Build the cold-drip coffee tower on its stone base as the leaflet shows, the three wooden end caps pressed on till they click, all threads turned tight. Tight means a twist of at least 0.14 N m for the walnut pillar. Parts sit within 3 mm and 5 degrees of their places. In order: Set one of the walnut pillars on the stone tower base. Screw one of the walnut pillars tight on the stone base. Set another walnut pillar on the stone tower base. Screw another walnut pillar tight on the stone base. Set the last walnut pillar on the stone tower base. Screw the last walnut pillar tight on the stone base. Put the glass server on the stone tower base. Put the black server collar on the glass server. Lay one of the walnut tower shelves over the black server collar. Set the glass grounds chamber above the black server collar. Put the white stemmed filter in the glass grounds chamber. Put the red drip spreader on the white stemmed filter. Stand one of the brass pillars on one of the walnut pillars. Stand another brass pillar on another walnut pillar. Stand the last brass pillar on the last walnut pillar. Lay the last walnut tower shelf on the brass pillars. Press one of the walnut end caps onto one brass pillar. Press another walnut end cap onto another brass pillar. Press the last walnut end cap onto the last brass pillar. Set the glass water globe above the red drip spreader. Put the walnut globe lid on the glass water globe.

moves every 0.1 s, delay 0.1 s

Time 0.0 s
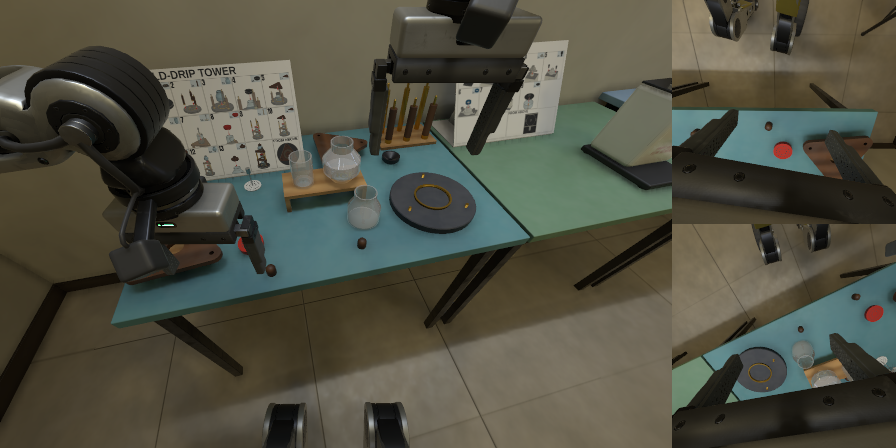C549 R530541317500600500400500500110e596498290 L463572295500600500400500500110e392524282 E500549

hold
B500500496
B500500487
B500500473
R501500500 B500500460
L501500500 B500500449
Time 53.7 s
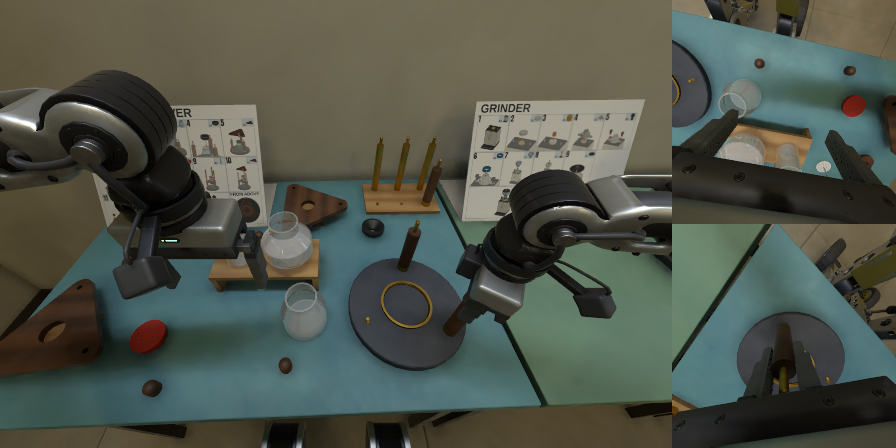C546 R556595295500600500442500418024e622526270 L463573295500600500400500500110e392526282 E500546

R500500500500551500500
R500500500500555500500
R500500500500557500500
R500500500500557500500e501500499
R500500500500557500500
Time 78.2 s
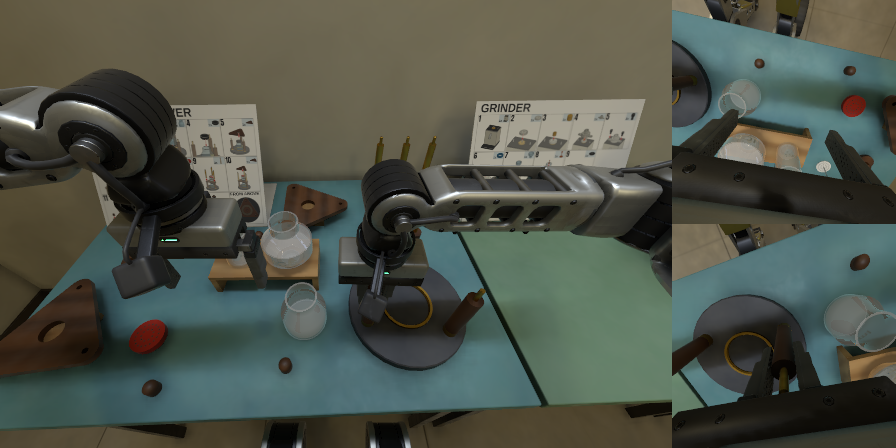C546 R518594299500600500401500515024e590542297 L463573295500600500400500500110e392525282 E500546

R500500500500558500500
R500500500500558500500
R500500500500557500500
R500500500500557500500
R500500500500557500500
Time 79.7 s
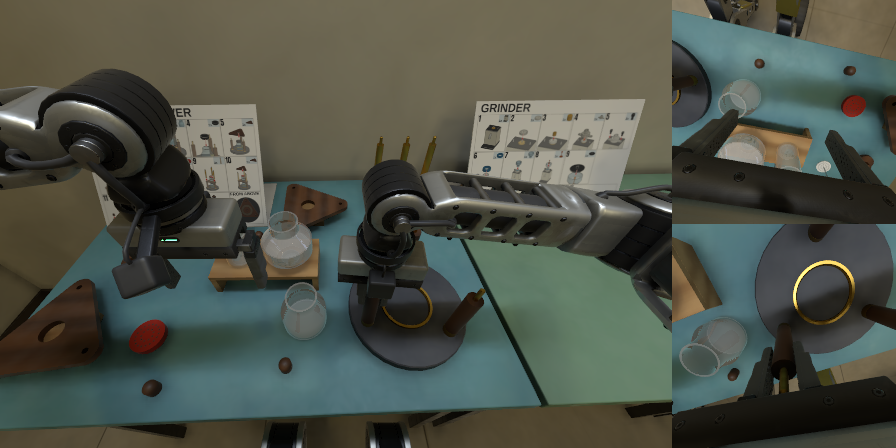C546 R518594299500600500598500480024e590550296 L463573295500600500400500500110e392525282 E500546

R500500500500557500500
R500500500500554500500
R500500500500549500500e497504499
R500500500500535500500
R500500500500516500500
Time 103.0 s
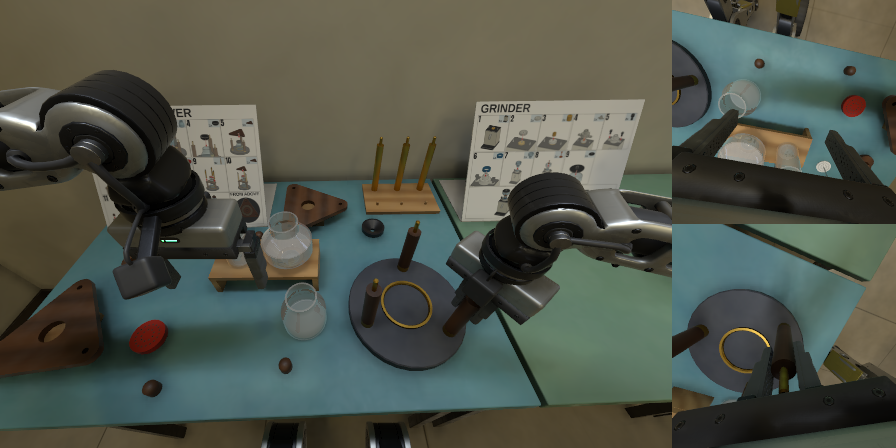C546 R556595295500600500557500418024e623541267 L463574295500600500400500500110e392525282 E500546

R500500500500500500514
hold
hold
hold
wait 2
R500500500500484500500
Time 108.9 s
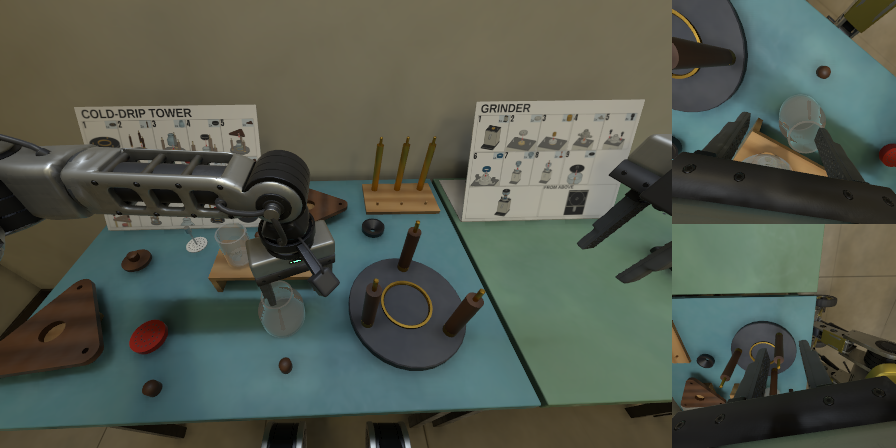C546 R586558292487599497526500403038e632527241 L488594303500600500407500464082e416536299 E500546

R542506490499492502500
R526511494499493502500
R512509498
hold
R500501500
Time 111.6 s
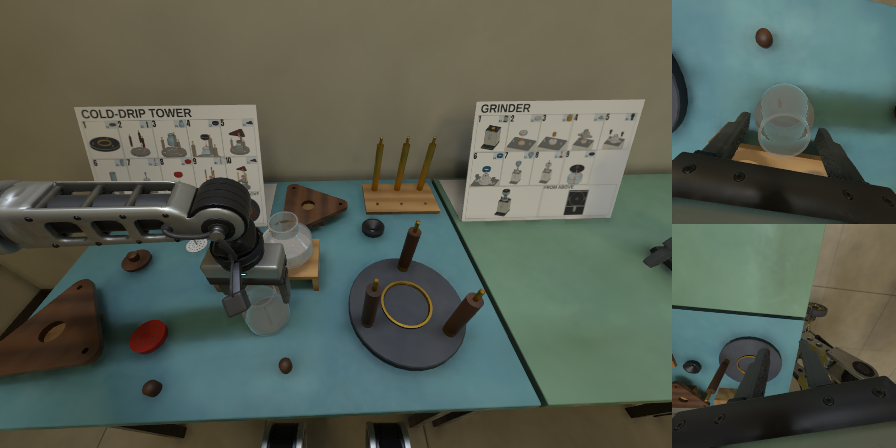C546 R602561288484598494536500407038e633524224 L469604305500600500400500502082e400539288 E500546

hold
L500500500
hold
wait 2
L504493498
L511485494
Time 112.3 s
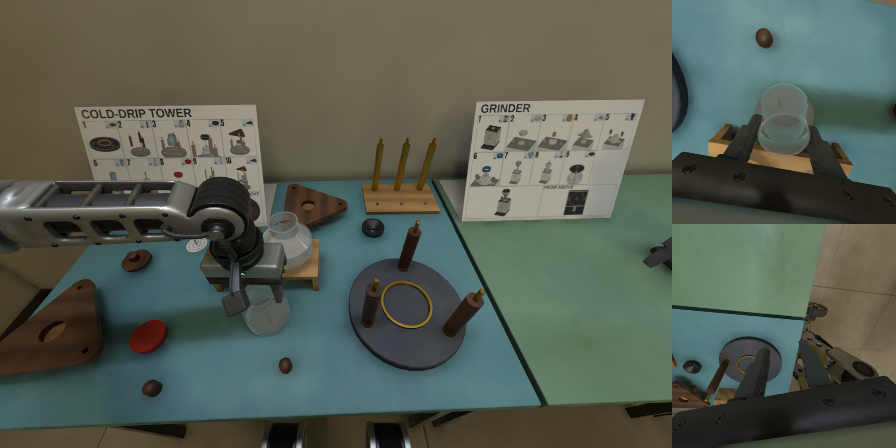C546 R602561288484598494536500407038e633524225 L469604305500600500400500502056e400539288 E500546

L527481486
L542482477
L552484471e549496530
L556486469
L557488469
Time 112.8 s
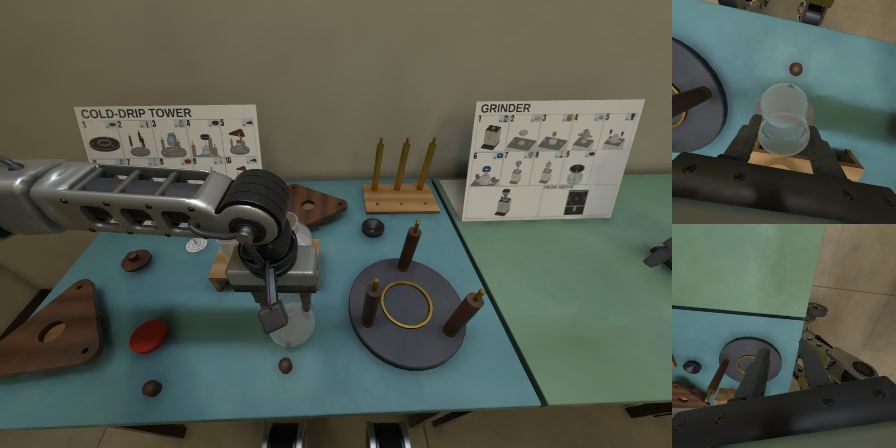C546 R602561288484598494536500407038e633524225 L486595295500600500400500502055e414537298 E500546

L558489470
L559489474
L560489479
L558490493
L553492509
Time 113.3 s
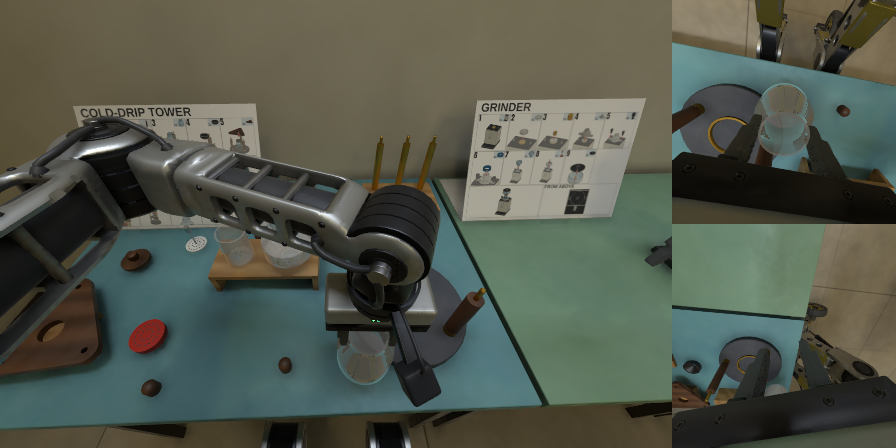C546 R602561288484598494536500407038e633524225 L517589281499600500400499502055e450535306 E500546

L540496532
L526500550
L515504557
L510509553
L505514537
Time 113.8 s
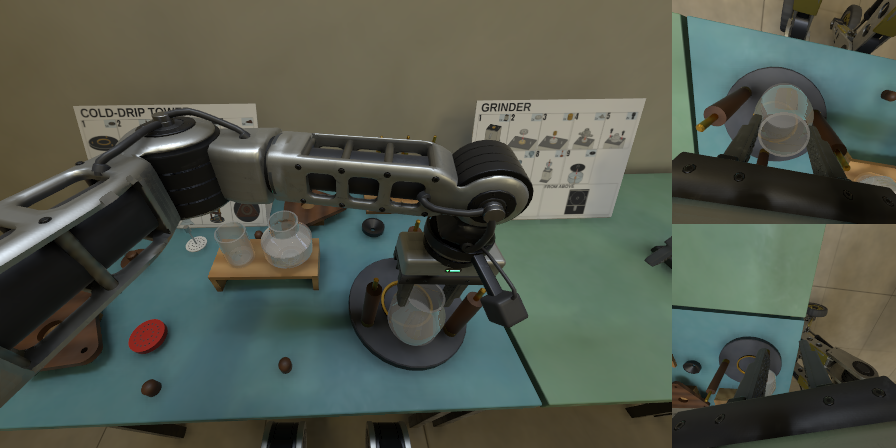C546 R602561288484598494536500407038e633524225 L537588297500600499400500502055e465534304 E500546

L502517519
L499512507
L499504503
hold
hold
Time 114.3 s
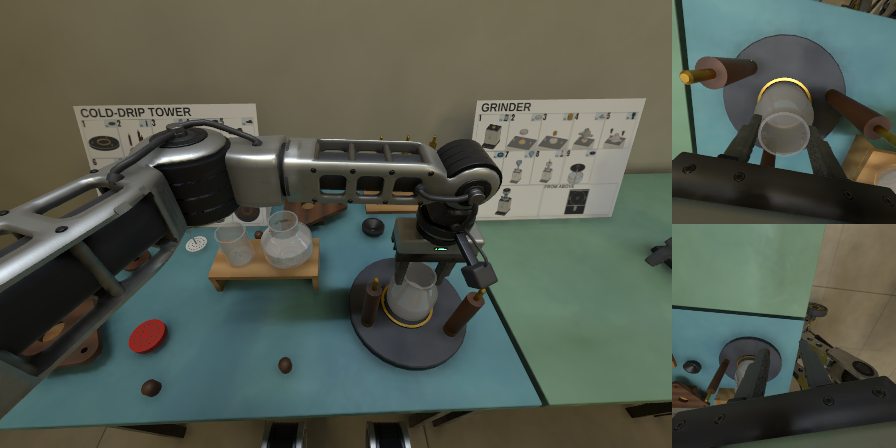C546 R602561288484598494536500407038e633524225 L539593308500600500400500502055e466536304 E500546

L499502500
L499504500
L499508500501500500500
L500511500
L500508500
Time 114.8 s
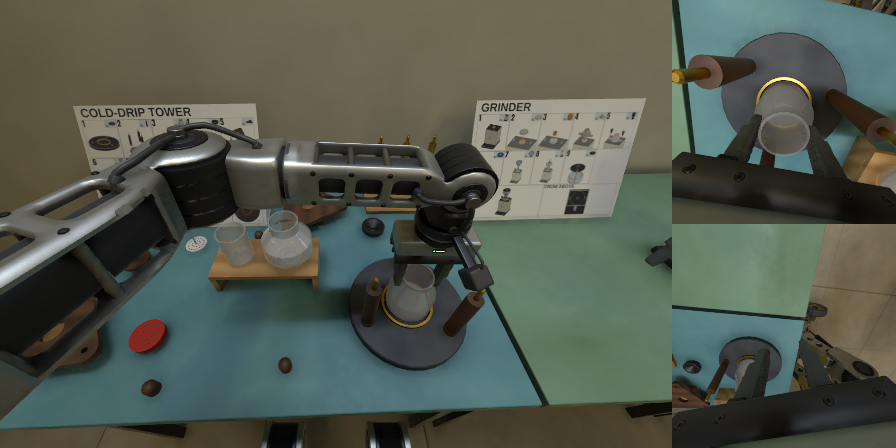C546 R602561288484598494536500407038e633524225 L538595308500600501400500502055e466537304 E500546

hold
hold
L500501500500500500517
hold
hold
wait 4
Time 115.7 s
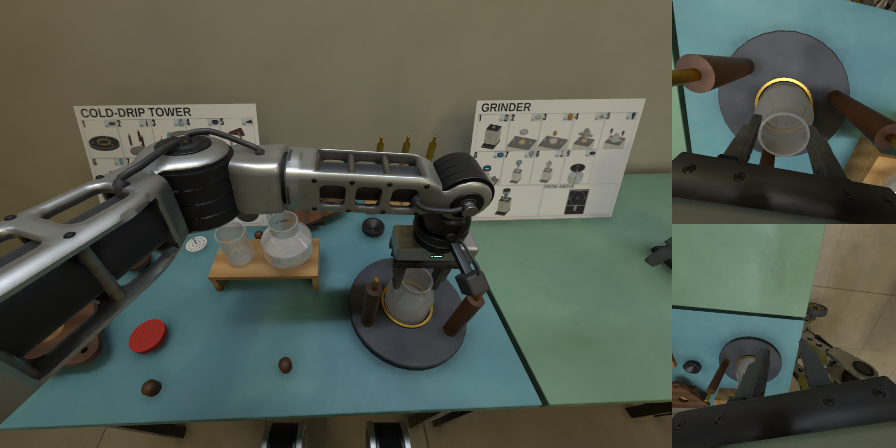C546 R602561288484598494536500407038e633524225 L538598308500600501400500502066e466538303 E500546

hold
L500493500
L500481500
L501475507503503500500
L504479520510507500500
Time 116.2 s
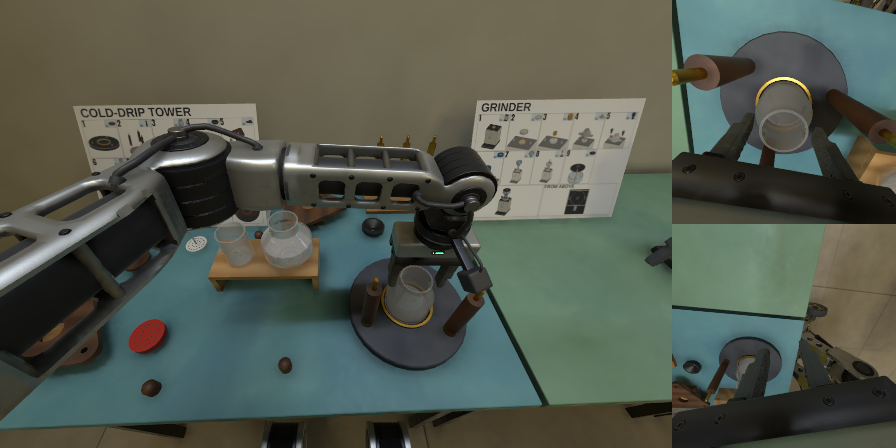C546 R602561288484598494536500407038e633524225 L538594308500600501400500502072e466536304 E500546

L506486537515510499500
L507494553517512498500
L502500563516511497512
L493504564513509497500
L483508562509506498500
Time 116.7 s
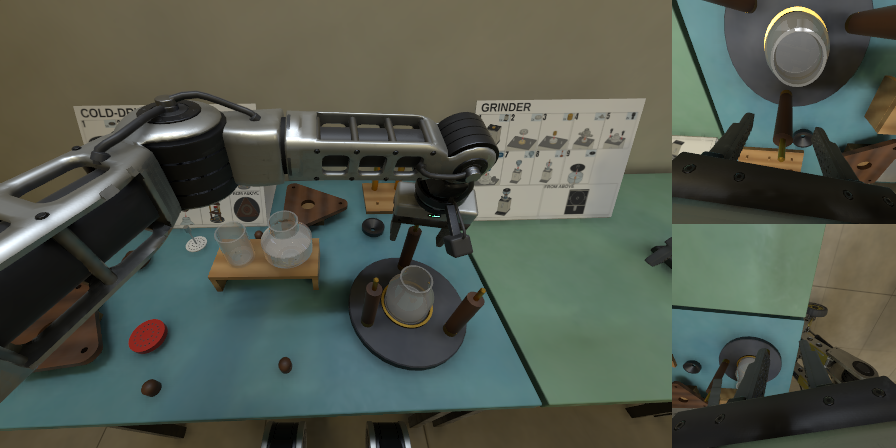C546 R602561288484598494536500407038e633524225 L541588329505597525402500520085e467530304 E500546

L477512558505503499500
L476521552503502499500
L478533544503502499500
L484539531503501499500
L492537516503501499500
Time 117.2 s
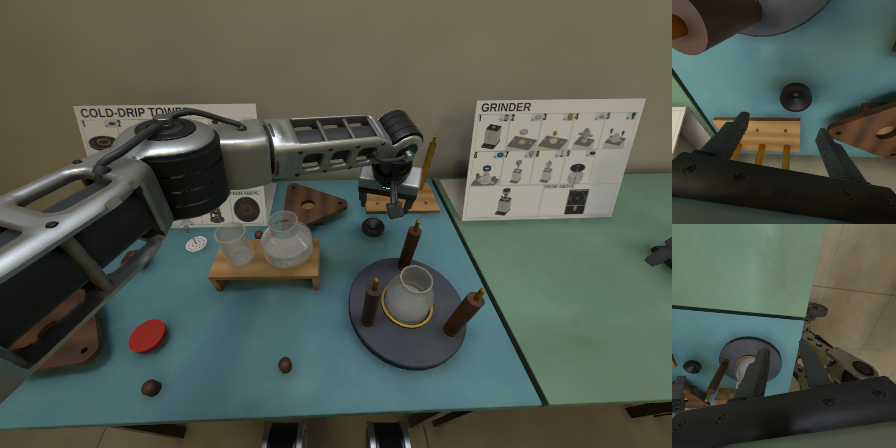C546 R602561288484598494536500407038e633524225 L530597359509594534404500527084e463535304 E500546

L497526505
L499512500
L500503500
hold
hold
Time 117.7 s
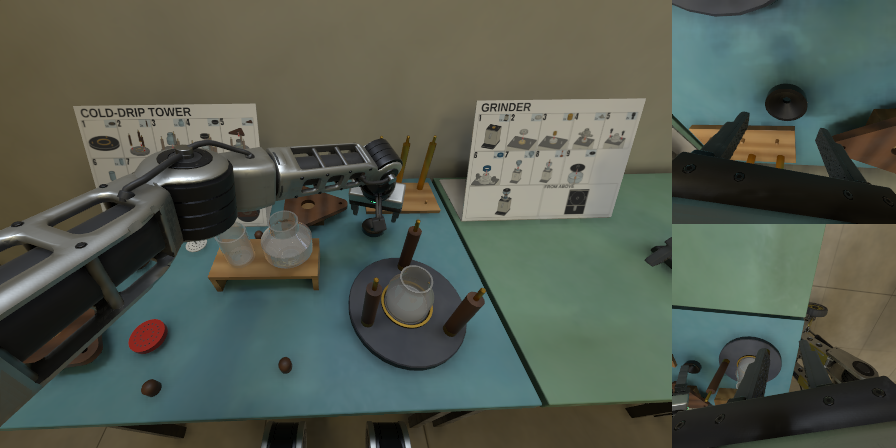C546 R602561288484598494536500407038e633524225 L528608363510593536404500528084e464541303 E500546

L501511499
L500520498
L500524499
L500521501
L500513500
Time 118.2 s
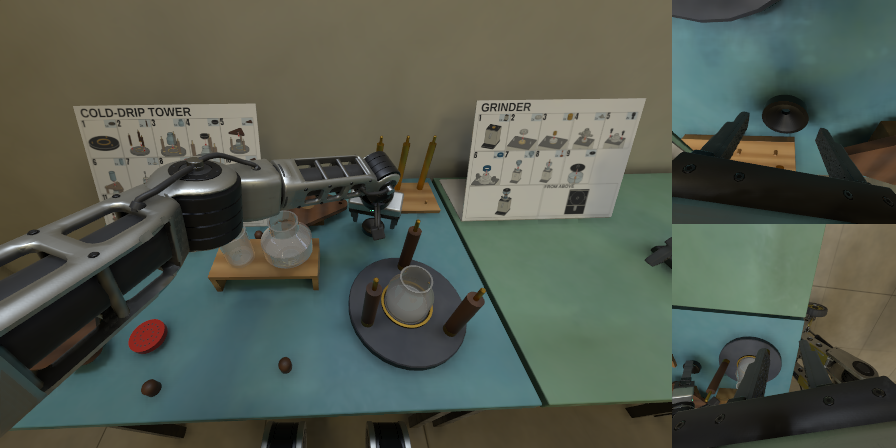C546 R602561288484598494536500407038e633524225 L528615363510593536404500527084e466545302 E500546

hold
hold
L500500500500500500469
hold
hold
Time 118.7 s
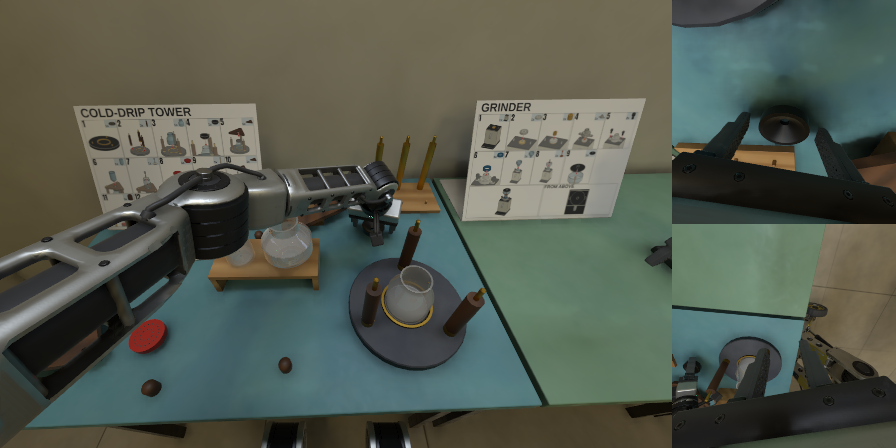C546 R602561288484598494536500407038e633524225 L528618363510593536404500528067e467547301 E500546

hold
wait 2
L499484498
L498468493
L495456482
L492453471e466474509
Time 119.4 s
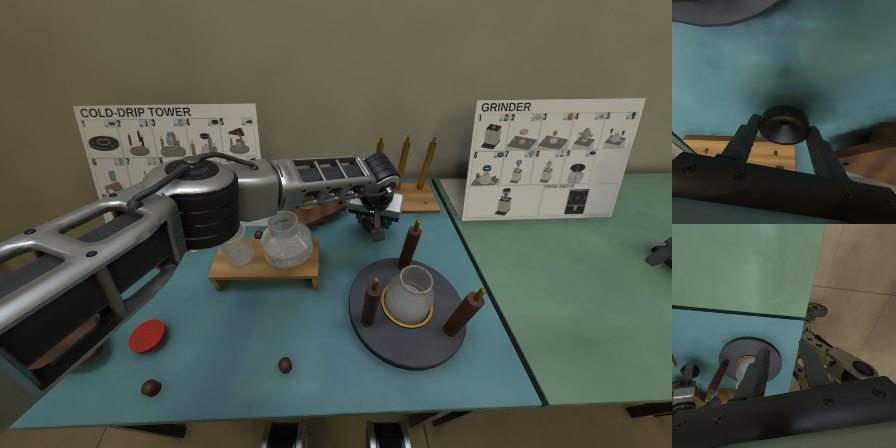C546 R602561288484598494536500407038e633524225 L528612361510593536404500528058e463543303 E500546

L489452462e466473507
L489454456e469473504
L494460450e480477502
L502466445
L515476443
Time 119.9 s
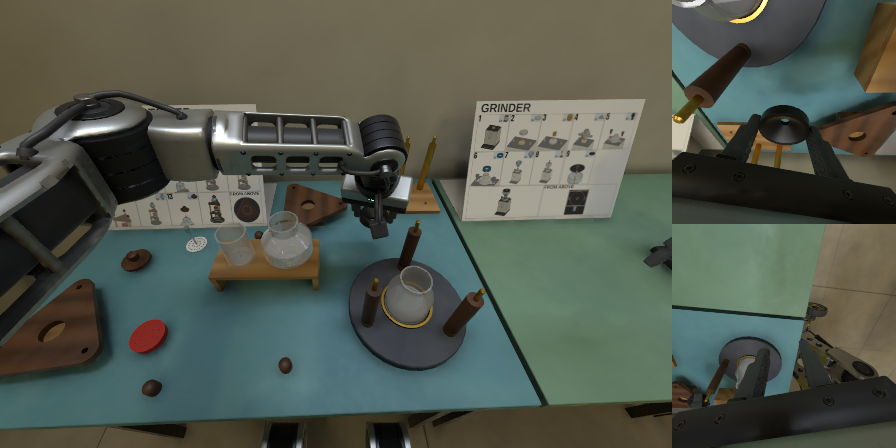C546 R602561288484598494536500407038e633524224 L523588341511592537404500528058e447529307 E500546

L526487444
L532499448
L531508455
L522516470
L511519485
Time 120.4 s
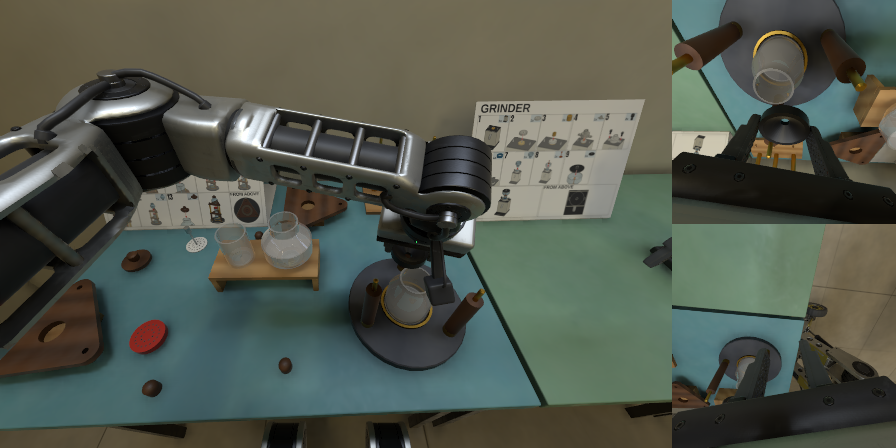C546 R602562288484598494536500407038e633524225 L536583312510593536404500527058e459526306 E500546

L504513495
L501505499
hold
hold
L499502500
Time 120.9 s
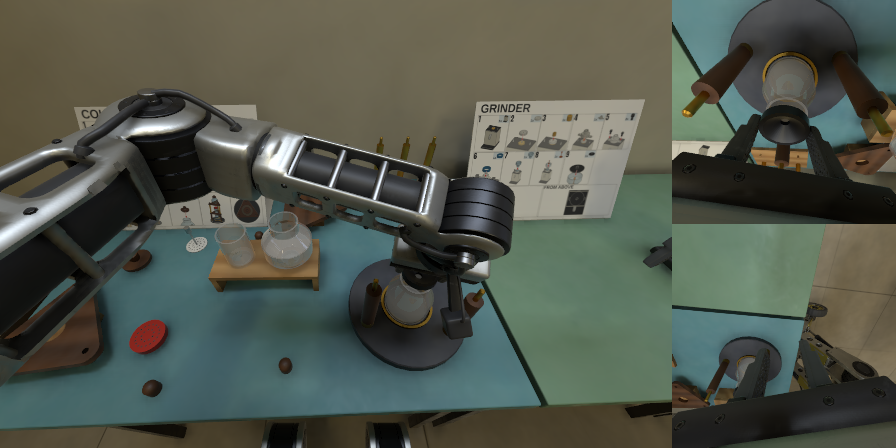C546 R602561288484598494536500407038e633524225 L539588308510593536404500528058e463529305 E500546

L499505500
L500509500
L500512501
L500509500
hold
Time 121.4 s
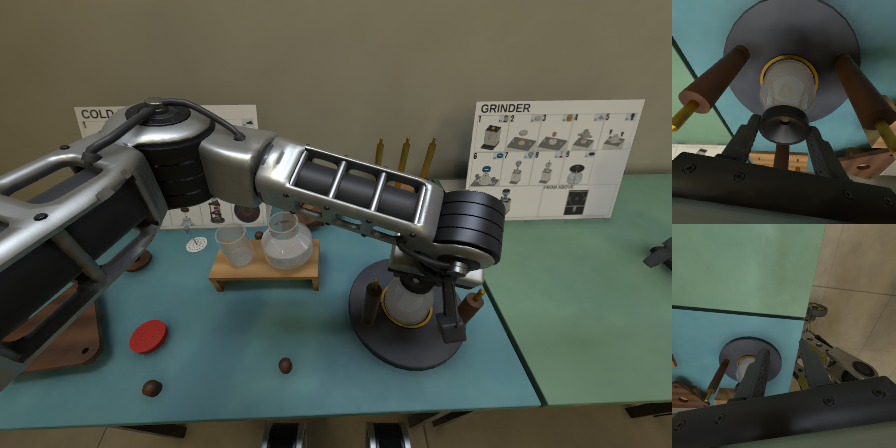C546 R602561288484598494536500407038e633524224 L538592309510593536404500527058e463530305 E500546

hold
L500501500499500500516
hold
L500500500500500500500
hold
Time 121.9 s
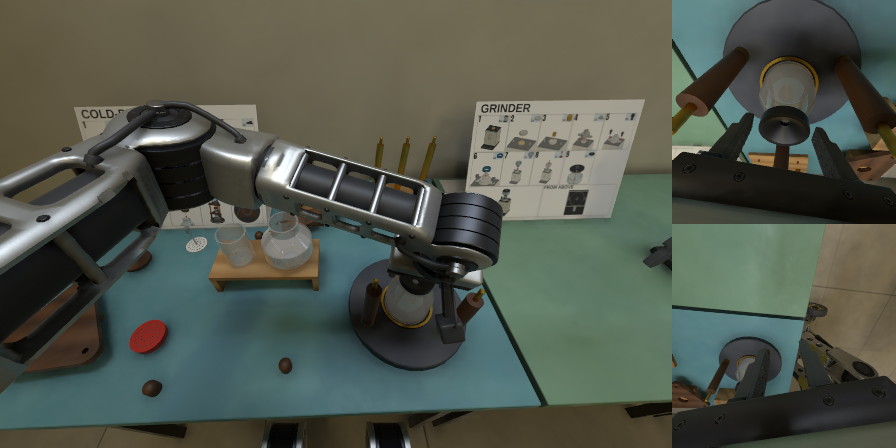C546 R602561288484598494536500407038e633524224 L538593308510593535404500528074e463531305 E500546

L500495500
L500488500
L495480505499493500500
L485474513497479500500
L474472523495467501500
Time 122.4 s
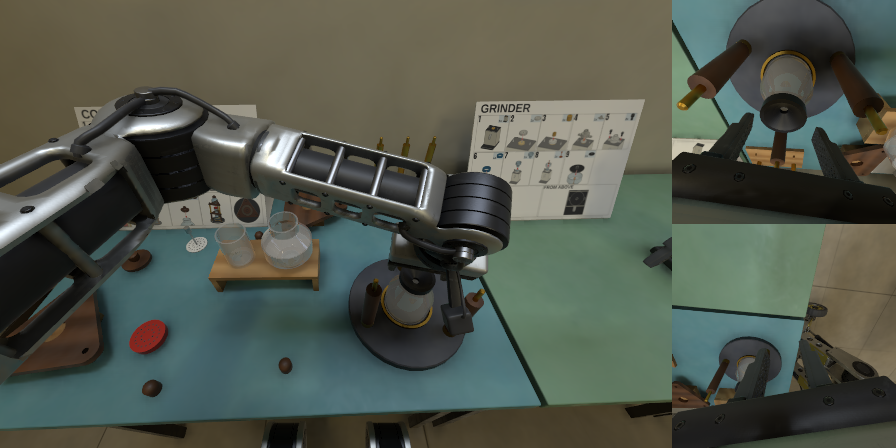C546 R602561288484598494536500407038e633524225 L537586310507593535402500520074e463528305 E500546

L464472532493460500500
L459478538493457499495e480498503
Re500503502 L459488541493455498500e480503503
L462499541494454496500
L465508541495454495500
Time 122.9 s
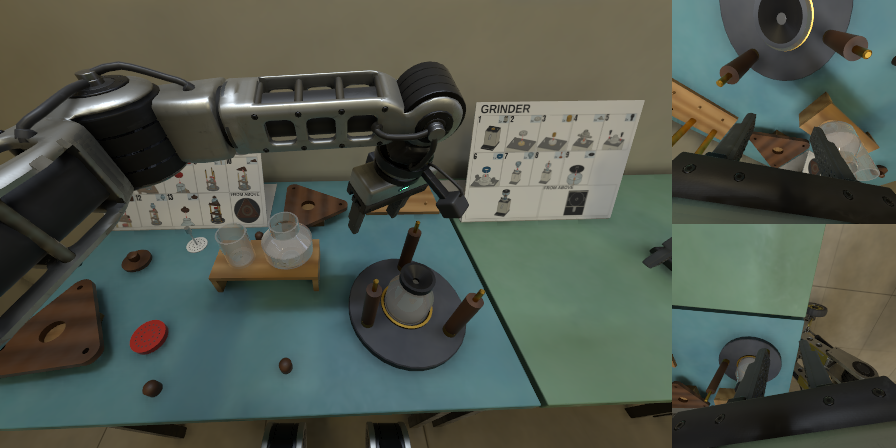C546 R602562288484598494536500407038e633524225 L517575329487597520417500445069e454525306 E500546

L468516540495454495500
L470522541496454494500
L472526541498454494500
L473529541500454493500
L475531541501454493500
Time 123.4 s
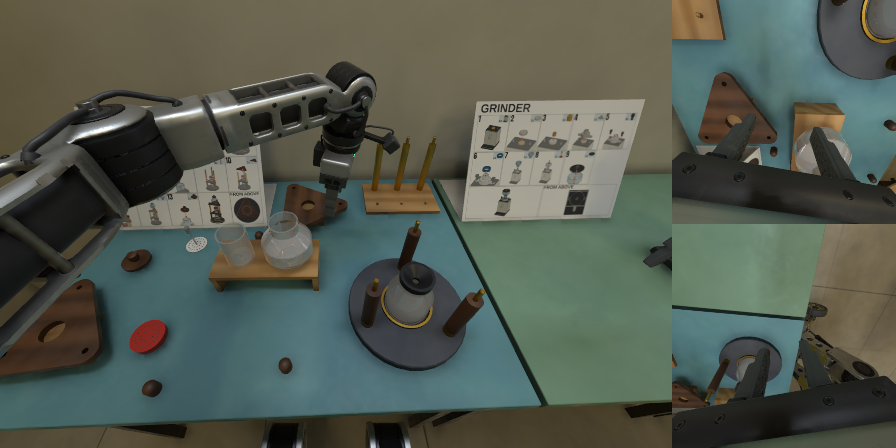C546 R602561288484598494536500407038e633524225 L500586351489599500489499401069e449532306 E500546

L476533542502455493500
L480532535503463495500
L487529524503476497500
L494520513503488498500
L499509506502496499500
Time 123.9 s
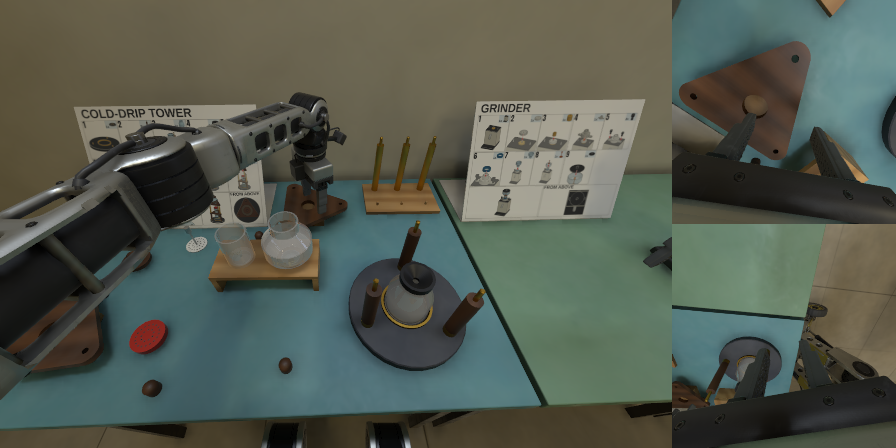C546 R602561288484598494536500407038e633524225 L490602368500600499552499415069e456539305 E500546

hold
hold
L501500500
L501506500
L501515499
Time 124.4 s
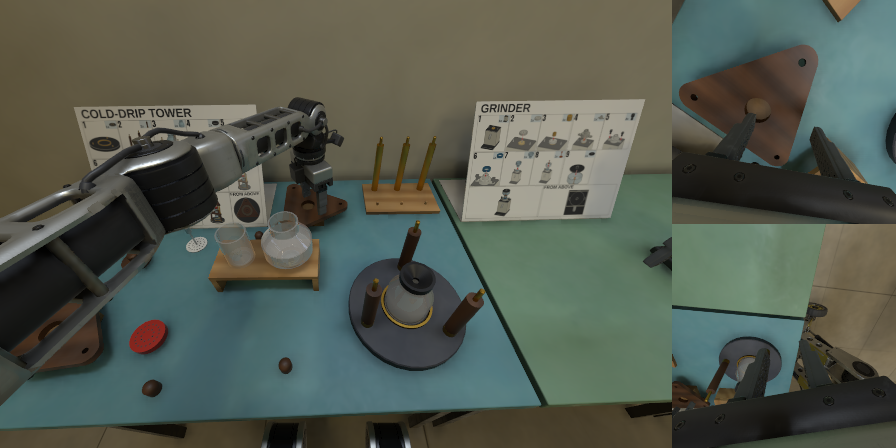C546 R602561288484598494536500407038e633524225 L490603369500600500554500416069e457540305 E500546

L502521499
L501523499
L500517500
L500509500
hold
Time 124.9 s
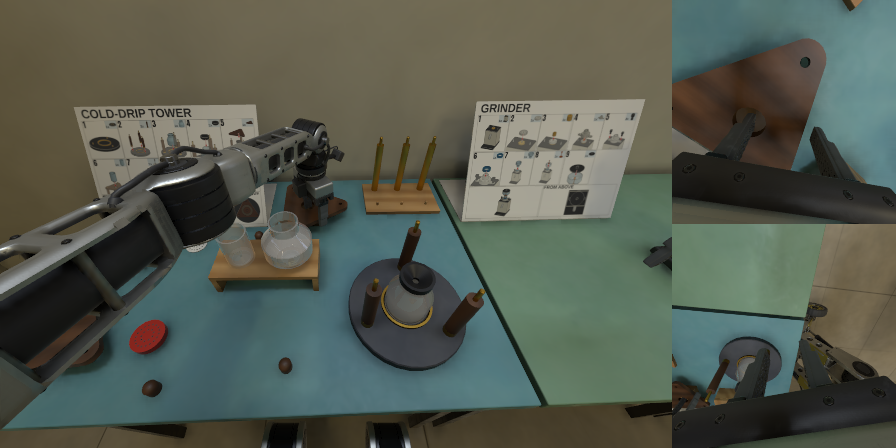C546 R602561288484598494536500407038e633524225 L490613368500600500553500416069e462544303 E500546

hold
L500499500500500500460
L500499500500500500460
L500500500500500500460
L500500500500500500490
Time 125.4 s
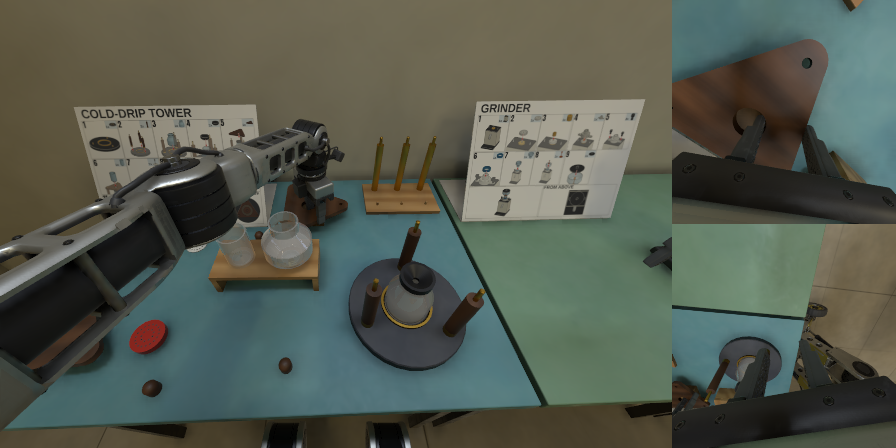C546 R602561288484598494536500407038e633524225 L490613368500600500553500415047e462544303 E500546

L500500500500500500490
L500500500500500500490
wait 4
L500486500
L501470499500501500500
L503454496500504500500
L507445491500505500500
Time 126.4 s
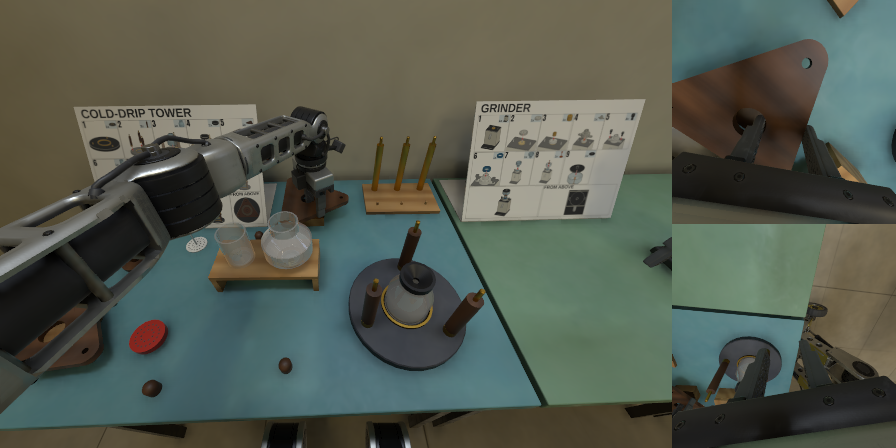C546 R602561288484598494536500407038e633524225 L491605368500600500552500415047e458542304 E500546

L512444483500506500500
L518448475500508500500
L525457467499509500500
L530466461499510500500
L534477455500510500500
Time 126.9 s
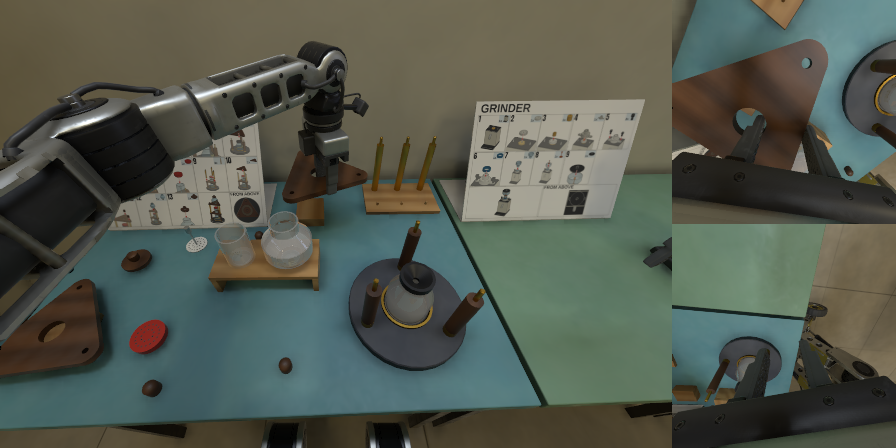C546 R602561288484598494536500407038e633524225 L500578355500600500540500408047e447530307 E500546

L536485453500510500500
L537491451499510500500
L537492450499510500500e517503499
L536493450500510500500e518503499
L534494450500510500500
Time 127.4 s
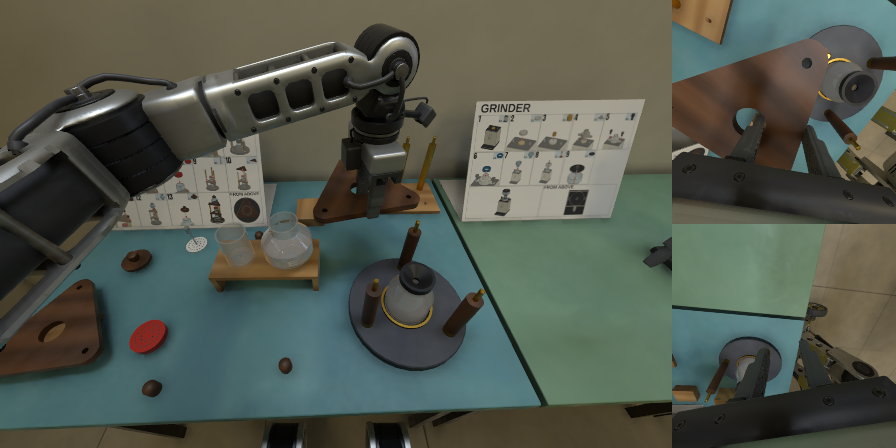C546 R602561288484598494536500407038e633524225 L519571329500600500522500402047e451528306 E500546

L533495449500511500500e522495497
L531497448500512500500e522489497
Re500500501 L526502451500513500500e521491496
L521507458499514500500
L513513474499512500500
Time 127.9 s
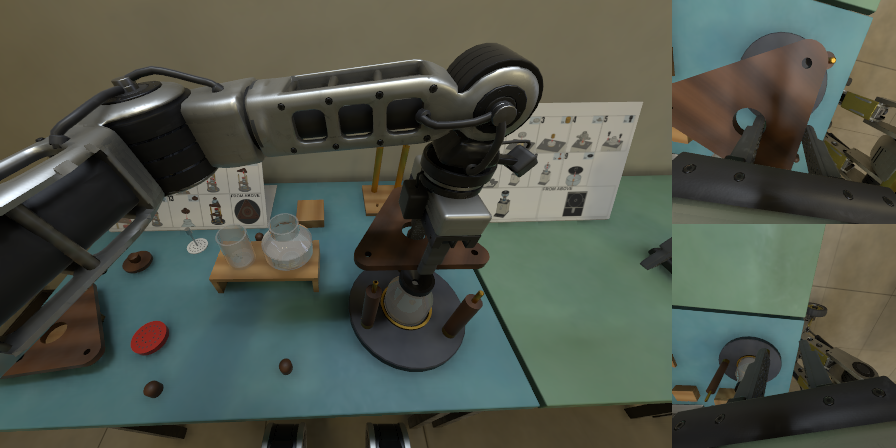C546 R602562288484598494536500407038e633524225 L535571303500600501500501400047e462525305 E500546

L506515489500508499500
L501511497500504499500
L500504500
hold
hold
L500501501500500501500
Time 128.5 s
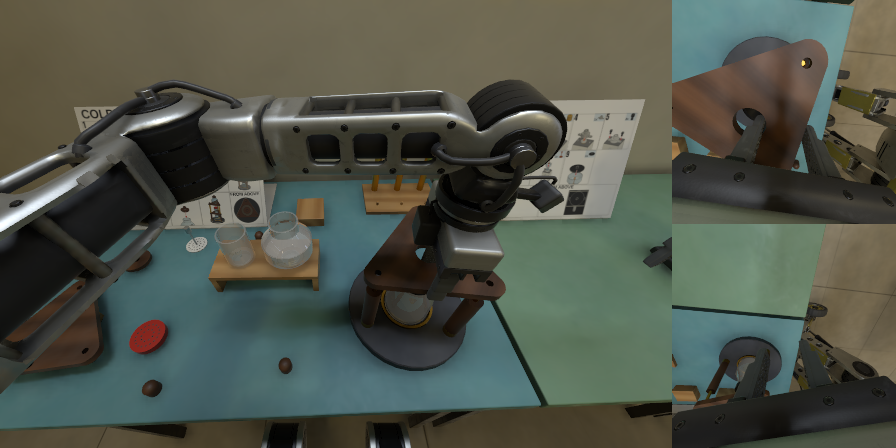C546 R602561288484598494536500407038e633525225 L537576297500600500489500401047e466528304 E500546

L500504501
L500507500
L500508500501500500500
L500511500
L500513499
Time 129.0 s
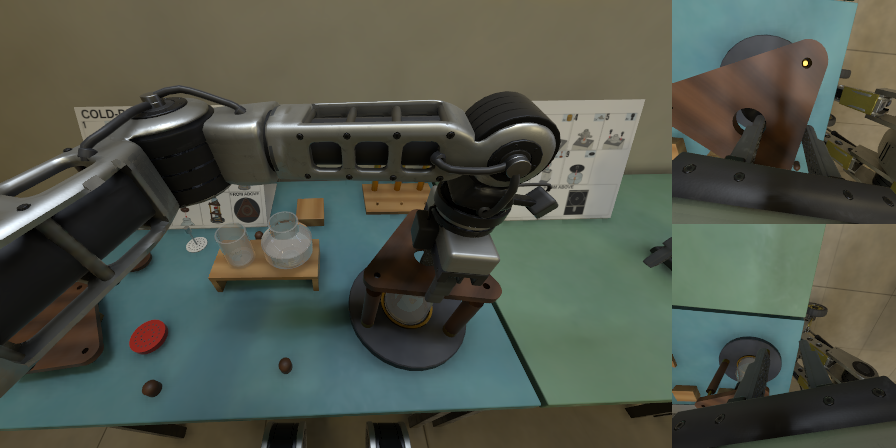C546 R602561288484598494536500407038e633525225 L537579298499600500489500401047e466529304 E500546

L500514500
L500513500
L500508500
hold
hold
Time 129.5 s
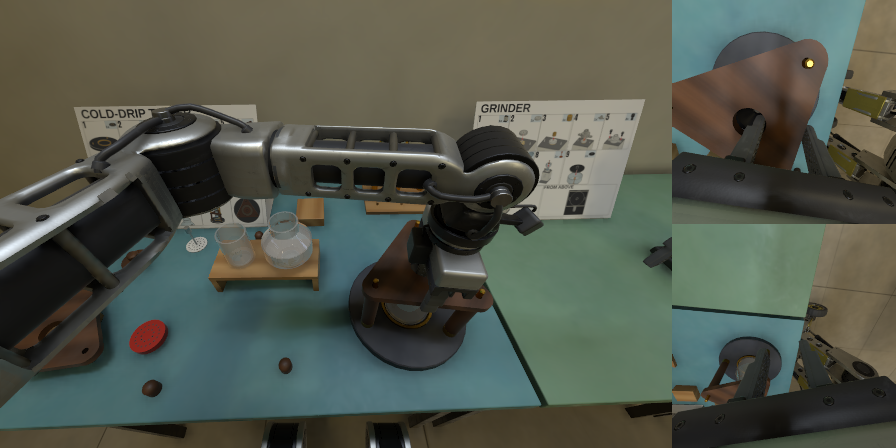C546 R602561288484598494536500407038e633525225 L537585298500600500489500401047e466533304 E500546

L500500500500500500519
hold
hold
hold
L500497500
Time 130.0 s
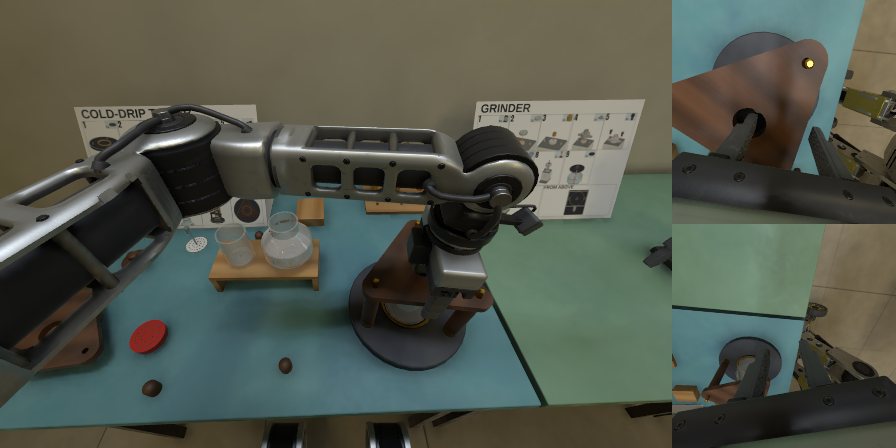C546 R602561288484598494536500407038e633525225 L537585298500600500489500401066e466533304 E500546

L500490500
L494486502
L483485505
L467487511
L453489516
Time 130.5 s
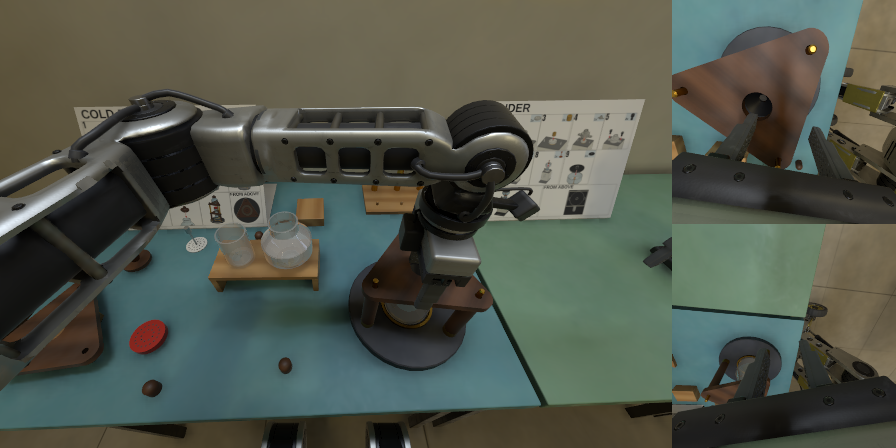C546 R602562288484598494536500407038e633525225 L532579299500600500489500401066e462530305 E500546

L443491519500501500518
L440493520
L440494520
L440495520
L439496520
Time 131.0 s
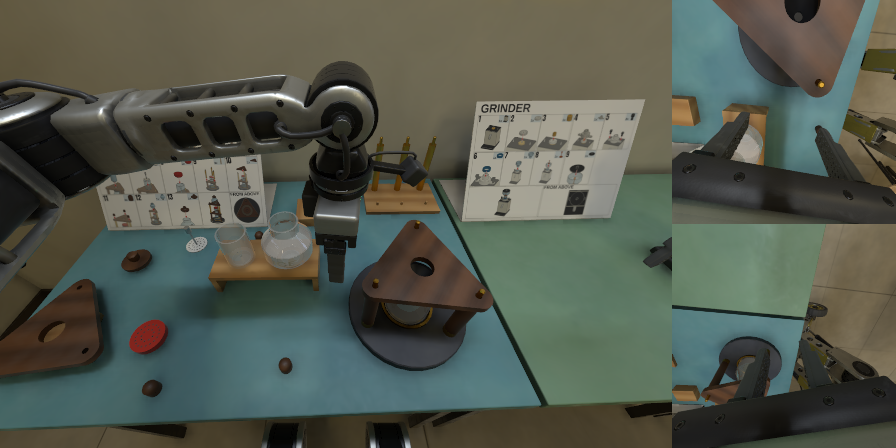C546 R602561288483598494536500407038e633525225 L502575310500600501488501401084e433529305 E500546

L439498521
L440499522
L441500523499501501500
L443504525499502501500
L446509526500502500500
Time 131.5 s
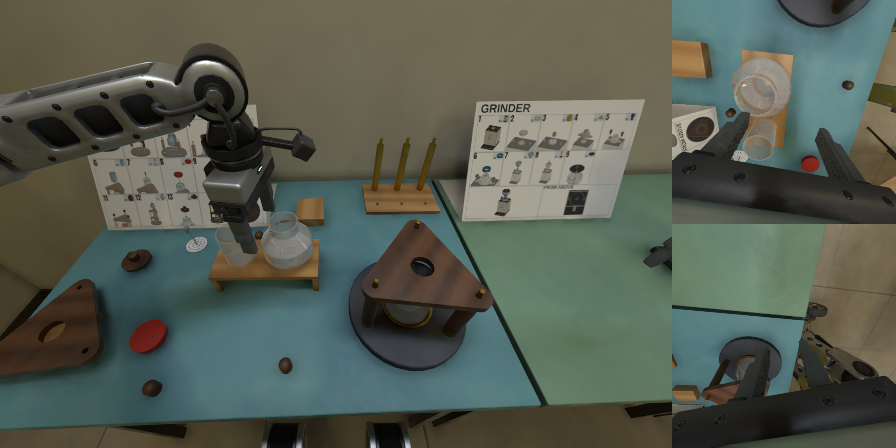C546 R602561288484598494536500407038e633525225 L469574322500600500487500401084e406529294 E500546

L456514523501502500500
L472519515500502500500
L486517507
L495509502500501501500
hold
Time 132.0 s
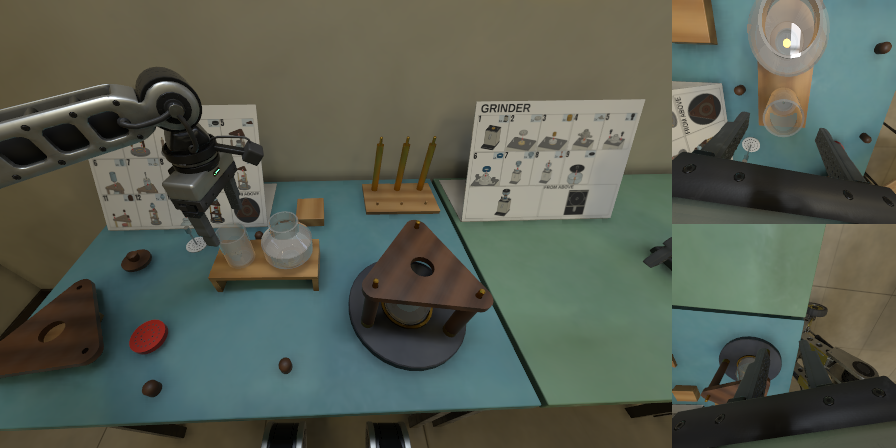C546 R602561288484598494536500407038e633525225 L452582330500600499484499401084e396532286 E500546

hold
hold
hold
L501505500
L502510500
L501512500
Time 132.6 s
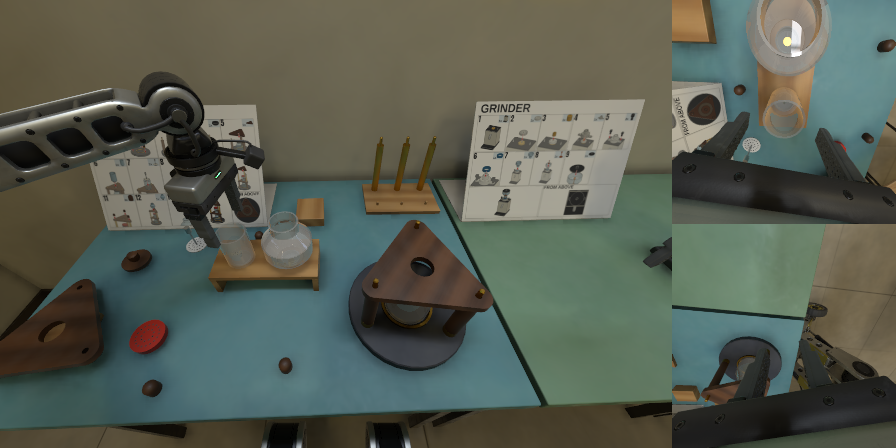C546 R602561288484598494536500407038e633525225 L452584330500600500483500401084e396533286 E500546

L500512500
L500516500
L500519500
L500513500
hold
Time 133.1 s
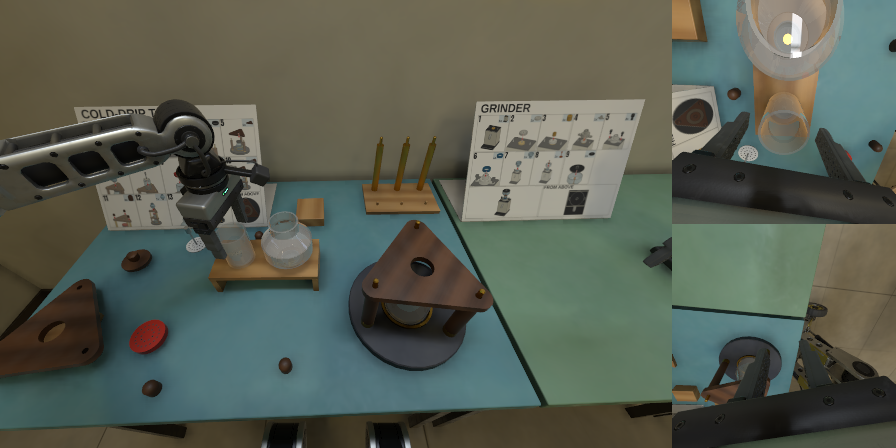C546 R602561288484598494536500407038e633525225 L453592330500600499484499401084e396536286 E500546

hold
L500500500500500500469
hold
hold
L500500500
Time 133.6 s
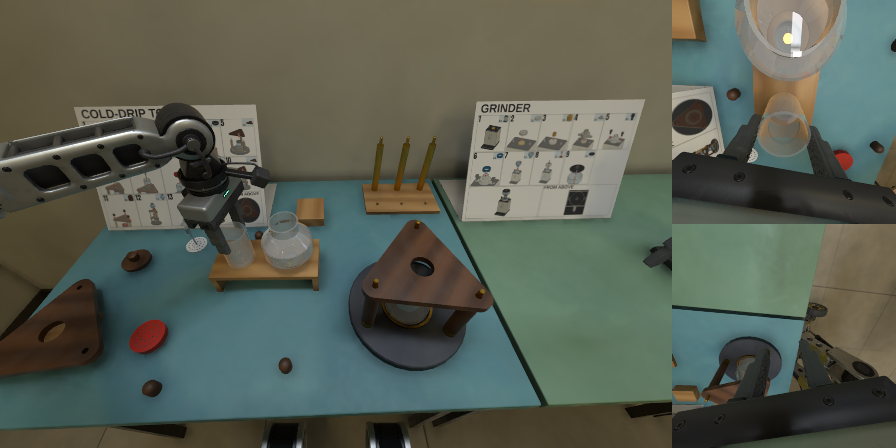C546 R602561288484598494536500407038e633525225 L453592330500600500484500401057e396537286 E500546

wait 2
L500485500
L501469500
L503453500
L507445498
L516442495
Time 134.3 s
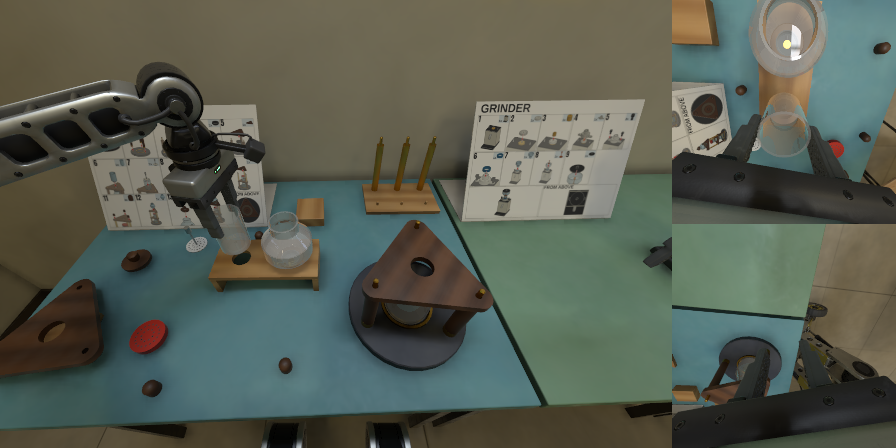C546 R602561288484598494536500407038e633525225 L453577330500600500484500401057e396532286 E500546

L527445493e518468514
L540455489500500500500e524465516
L550467486e530463516
L557479484e537472518
L561486484e543481519
